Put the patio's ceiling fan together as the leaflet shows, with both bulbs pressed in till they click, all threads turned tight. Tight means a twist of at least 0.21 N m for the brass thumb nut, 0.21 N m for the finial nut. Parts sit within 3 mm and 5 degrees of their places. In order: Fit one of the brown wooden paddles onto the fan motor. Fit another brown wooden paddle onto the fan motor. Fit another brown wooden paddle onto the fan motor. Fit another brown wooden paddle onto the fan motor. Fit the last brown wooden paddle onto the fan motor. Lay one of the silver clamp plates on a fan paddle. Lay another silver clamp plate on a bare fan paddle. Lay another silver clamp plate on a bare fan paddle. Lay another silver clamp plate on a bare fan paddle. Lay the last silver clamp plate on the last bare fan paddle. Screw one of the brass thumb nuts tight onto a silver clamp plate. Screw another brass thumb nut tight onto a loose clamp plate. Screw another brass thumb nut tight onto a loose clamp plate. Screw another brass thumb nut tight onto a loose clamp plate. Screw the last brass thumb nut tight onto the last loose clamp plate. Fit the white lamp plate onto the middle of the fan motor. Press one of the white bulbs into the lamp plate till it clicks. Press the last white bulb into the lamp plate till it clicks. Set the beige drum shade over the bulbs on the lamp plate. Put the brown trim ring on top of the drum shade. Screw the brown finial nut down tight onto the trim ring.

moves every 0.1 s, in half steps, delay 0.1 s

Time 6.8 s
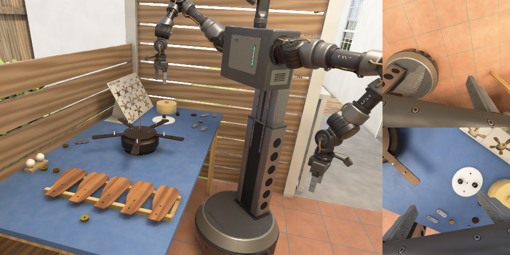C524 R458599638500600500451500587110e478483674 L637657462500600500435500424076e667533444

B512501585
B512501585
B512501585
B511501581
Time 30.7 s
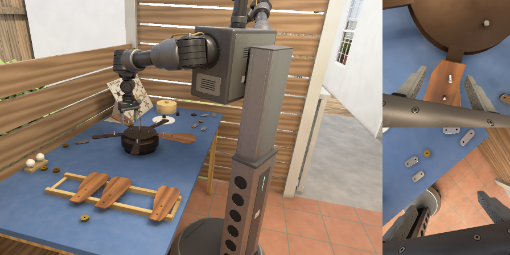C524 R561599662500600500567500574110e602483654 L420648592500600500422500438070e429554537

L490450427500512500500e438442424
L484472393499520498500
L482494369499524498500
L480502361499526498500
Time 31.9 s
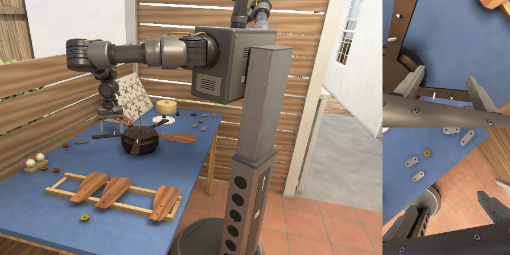C524 R561599662500600500567500574110e602483654 L411638527500600500403500475076e406541474

L483526364500526500500
L481530365499526498500
L482534367500526500500
L482536367500524500500
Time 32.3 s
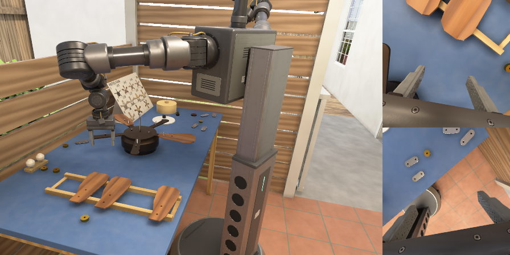C524 R561599662500600500567500574110e602483654 L408643502500600500400500492076e410542450

L482536367498524501500
L482534367500526500500
L482536369500526500500
L481536365500526500500
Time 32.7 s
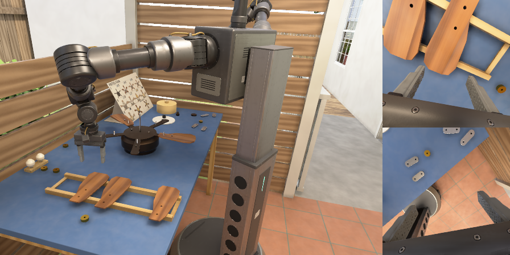C524 R561599662500600500567500574110e602483654 L404649477500600500400500508076e419542431

L483538377500524500500
L486544391500522500500
L490550423500516500500
L493552460
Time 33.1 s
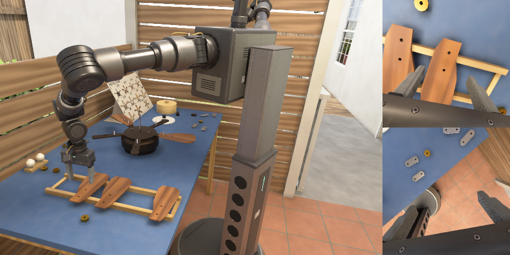C524 R561599662500600500567500574110e602483654 L401656452501600500403501524076e427542419

L497544486
Le490504514
hold
hold
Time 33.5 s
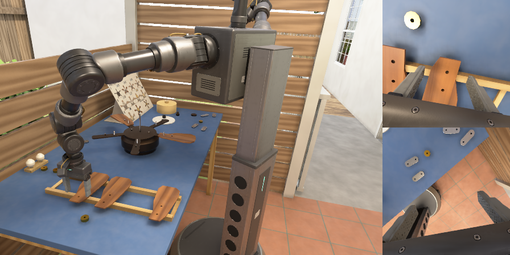C524 R561599662500600500567500574110e602483654 L401664447501600500404501527076e426544421

hold
L505514502
L507526502500498500500
L507534502
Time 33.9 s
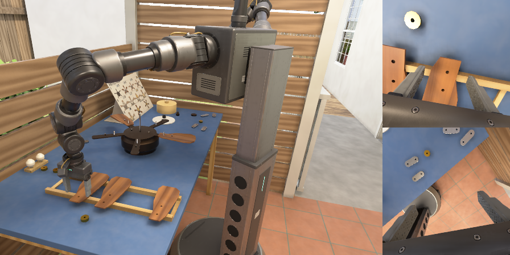C524 R561599662500600500567500574110e602483654 L401664447500600500404500527076e425544422

L503530501501498502466
L502520499
hold
hold
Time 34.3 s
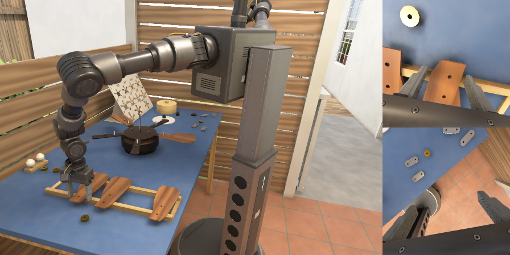C524 R561599662500600500567500574110e602483654 L402670448500600500403500526061e424547424

L500502500
hold
L500498500
L500478500
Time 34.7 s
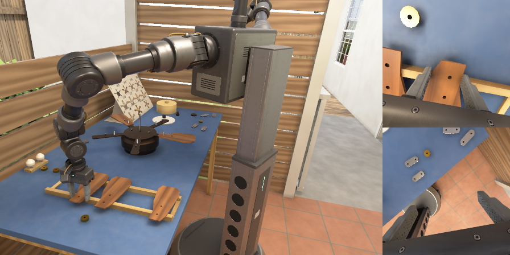C524 R561599662500600500567500574110e602483654 L402670447500600500403500526053e424547424

L499456504500496500500
L500442530500482500500
L501440557500462500500
L500452591499440498500
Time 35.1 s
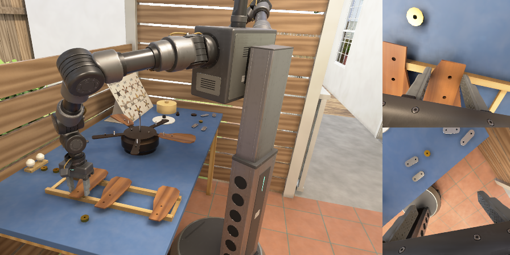C524 R561599662500600500567500574110e602483654 L402663449499600500402499522053e426543421

L499466613499424498500
L496476624500416500500
L497478626500414500500
L499478625500414500500
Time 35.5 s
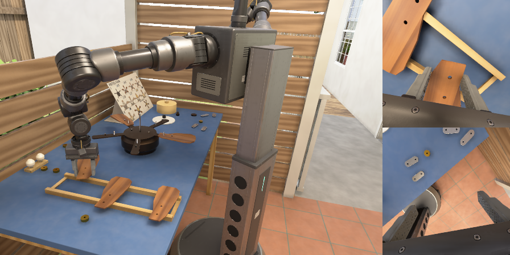C524 R561599662500600500567500574110e602483654 L401655468500600500403500477053e421544428

L501476625500414500500
L501476626500414500500
L499476625500416500500
L499478625502414499500
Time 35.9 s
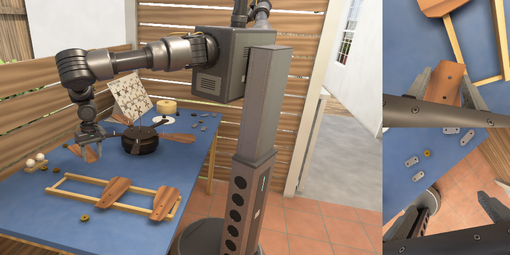C524 R561599662500600500567500574110e602483654 L401650492500600499430500428053e413546444

L499478625500414500500
L499478625500412500500e478504609
L497476621501416502500
L499478613501420502500
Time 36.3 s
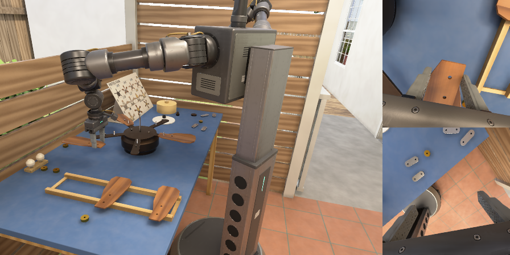C524 R561599662500600500567500574110e602483654 L401645516501600500480500402053e408549463

L500480604501428502500
L500486580500444500500
L499490558500460500500e501494557
L499496528500478500500e500488530
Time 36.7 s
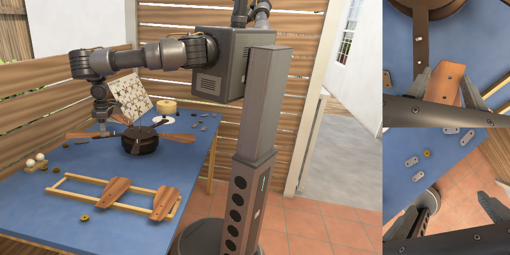C524 R561599662500600500567500574110e602483654 L400641536500600500527500404053e407549481

L499498511
hold
hold
hold
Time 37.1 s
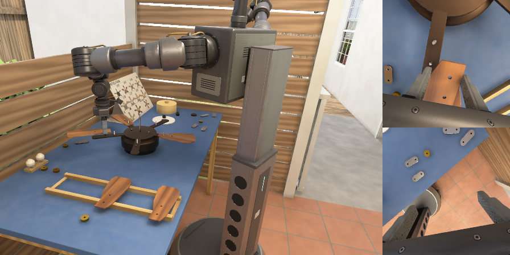C524 R561599662500600500567500574110e602483654 L400640540500600500536500407053e407548485

hold
L511504520
L523504541
L534506562
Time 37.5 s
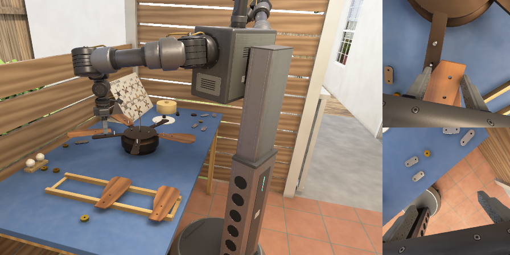C524 R561599662500600500567500574110e602483654 L401641542500600500536500407053e407548485

L536508568500502500500
L529514553
L519520531
L508526512
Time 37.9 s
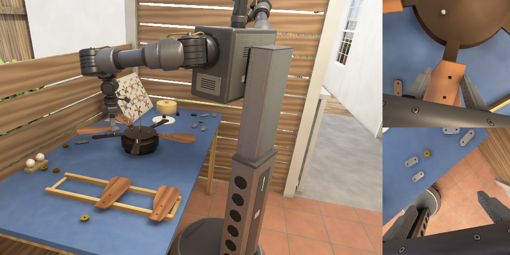C524 R561599663500600500567500574110e602483654 L407642553500600500535500406053e409550497

L503528503
L499526498
L500526500
L498526501
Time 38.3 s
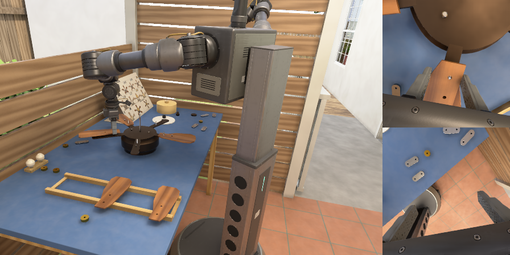C524 R561599662500600500567500574110e602483654 L408647554500600500535500406053e410553499

L500524500
L499516498
hold
hold
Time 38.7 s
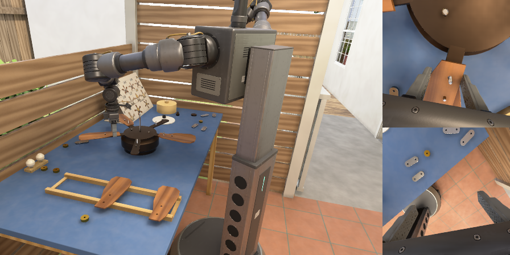C524 R561599662500600500567500574110e602483654 L408650554500600500535500406053e411556499

L500504500
hold
L500504500500500500516
hold
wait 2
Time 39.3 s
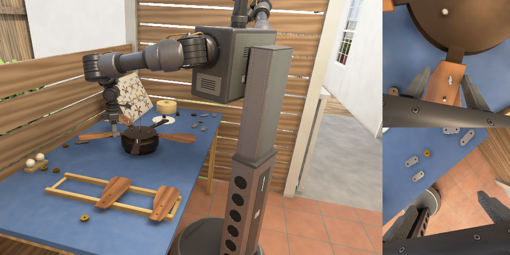C524 R561599662500600500567500574110e602483654 L408651554500600500535500406070e411556499

hold
hold
L500488500
L500466500
L502446487500496500506
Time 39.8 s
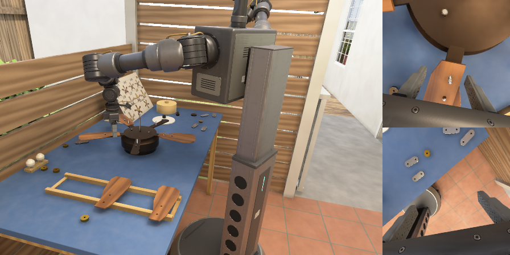C524 R561599662500600500567500574110e602483654 L408649554500600500535500406069e411556499

L505444460500490500500e481448458
L510462425500482500500e480454429
L517490390500476500500e484476398
L523514369500470500500e493502380
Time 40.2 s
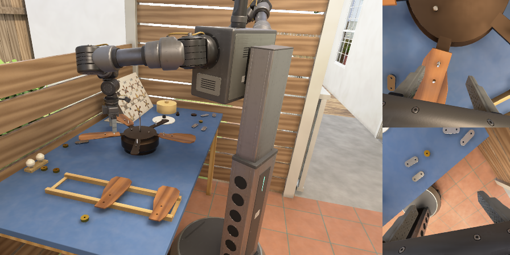C524 R561599663500600500567500574110e602483654 L409640545500600500542500409075e408548492

L523524363500468500500e501508373
L521526364499468498500
L521526364499468498500
L523524363500468500500
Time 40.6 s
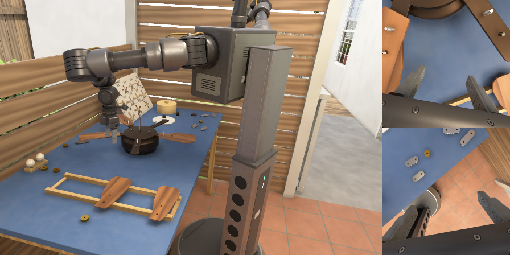C524 R561599662500600500567500574110e602483654 L414644519500600500560500420075e407548468

L523522365500468500500
L523524365500468500500
L522524366499468498500
L522524366500468500500
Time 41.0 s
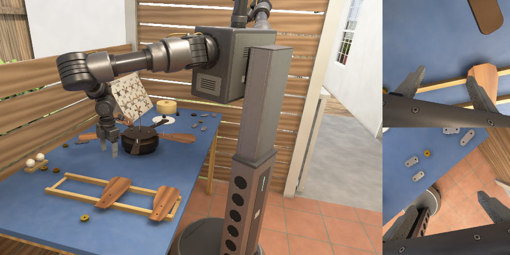C524 R561599662500600500567500574110e602483654 L418648493500600500576500435075e414549444

L522524366500468500500
L523524363500468500500
L523524363500468500500
L521522370500470500500
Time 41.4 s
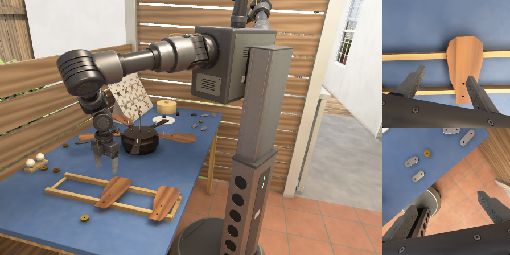C524 R561599662500600500567500574110e602483654 L422652467500600500588500452075e425545422

L520522375500470500500
L517518395500474500500
L513514420500480500500
L506508451500488500500
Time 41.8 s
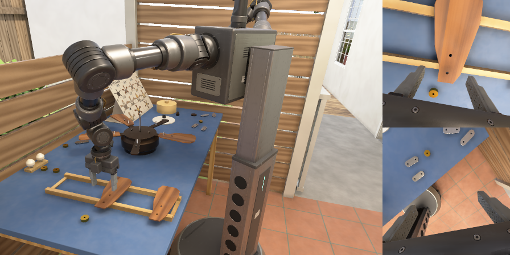C524 R561599662500600500567500574110e602483654 L426656445500600500595500470075e436538409

hold
hold
hold
L502522499
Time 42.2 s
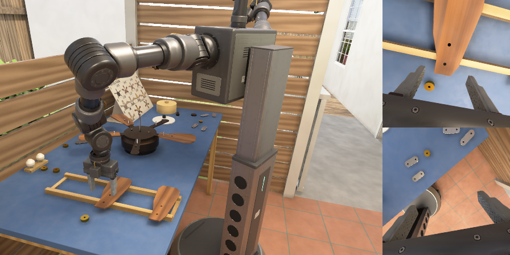C524 R561599662500600500567500574110e602483654 L426656440500600500596500473075e438536407

L504540499500498500500
L504554499
L503550501
L503546501
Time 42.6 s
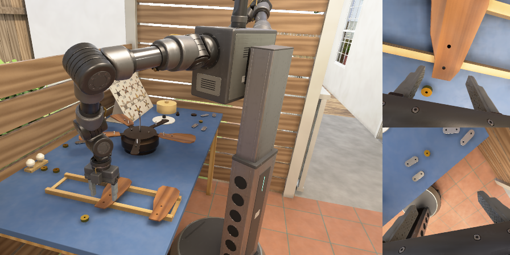C524 R561599662500600500567500574110e602483654 L427663440500600500597500474075e436539409

L502540499500500500467
L500526500
hold
hold
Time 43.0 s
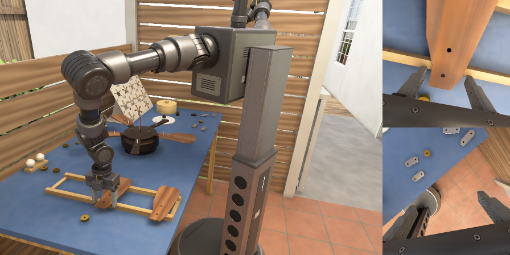C524 R561599662500600500567500574110e602483654 L427670440500600500597500474063e433544413

hold
hold
L500498500
L500480500
L501456502
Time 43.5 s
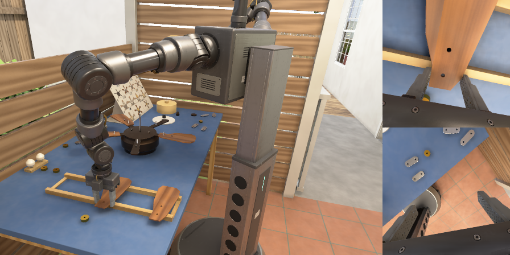C524 R561599662500600500567500574110e602483654 L427670440500600500597500474053e432544413

L505430513500502500500
L510412530
L517404555500504500500
L524408576500506500500
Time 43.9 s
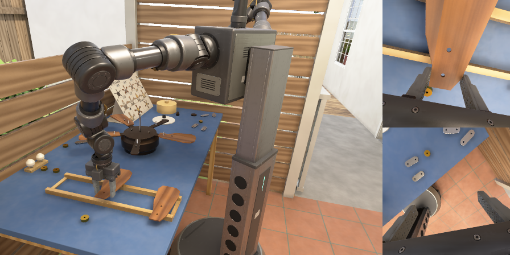C524 R561599662500600500567500574110e602483654 L428658443500600500596500473053e437537408

L529424596500508500500
L531444610500508500500
L535468621499508498500
L537490627499508498500e414556599
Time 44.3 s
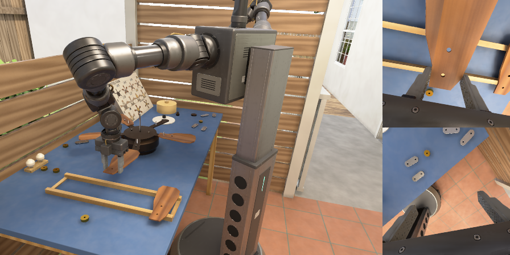C524 R561599662500600500567500574110e602483654 L433642459499600500595501469053e435537410

L538500629499508498500e409558629
L536502629500508500500e413552646
L540502628500508500500e422546662
L540502630502508499500e433524680
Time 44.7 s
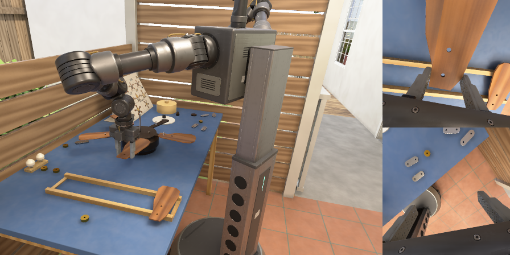C524 R561599662500600500567500574110e602483654 L441640486500600500593500464053e415550440

L542502627502508499500e442494695
L540502628500508500500e458486698
L539502626500506500500e481484691
L539502626499506498500e500480680
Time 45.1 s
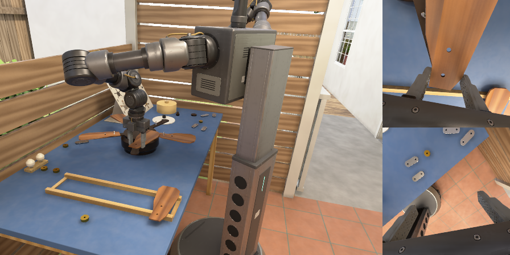C524 R561599662500600500567500574110e602483654 L447641508499600500591501459053e408549468

L537500627502508499500e517482666
L537500627502508499500e528490649
L540500628502508499500
L540502628502506499500
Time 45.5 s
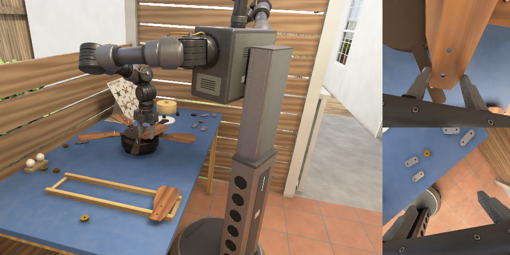C524 R561599662500600500567500574110e602483654 L454640532500600500589500455053e409547500

L539502626500508500500
L539502626500508500500
L539502626502508499500
L538502624502506499500e563494597
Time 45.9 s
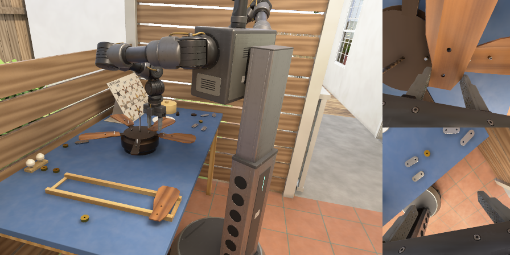C524 R561599662500600500567500574110e602483654 L463641559500600499587500450053e421547528

L537502619502506499500
L531500610502506499500
L525500586502506499500
L518500559
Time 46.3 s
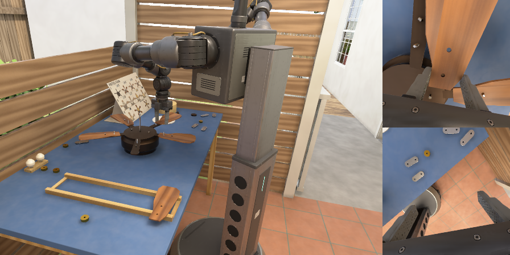C524 R561599662500600500567500574110e602483654 L469641579500600499585499447053e430547540

L509502531
hold
hold
hold
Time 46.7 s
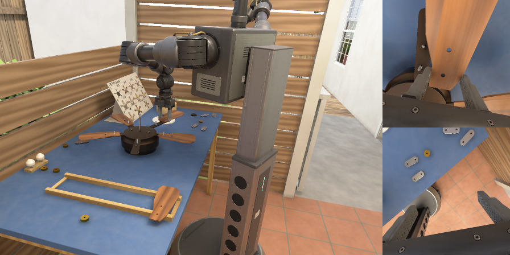C524 R561599662500600500567500574110e602483654 L471641587500600500584500446053e435547546

hold
hold
L483502506
L466504512
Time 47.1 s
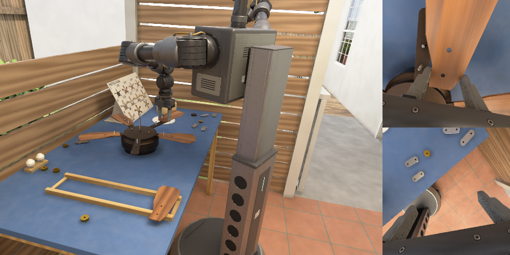C524 R561599662500600500567500574110e602483654 L471641587500600500584500446053e435547546

L449506518500502500500
L445508519
L457514517
L474520511
